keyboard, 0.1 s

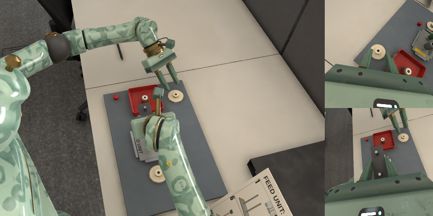R -20 713 475, -19 70 68, 96 0 27, 35. L 57 804 681, 47 70 -53, -75 1 -66, 35. Camera 866, 3 81 58, 100 -3 0

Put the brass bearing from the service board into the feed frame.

R> f2 x35
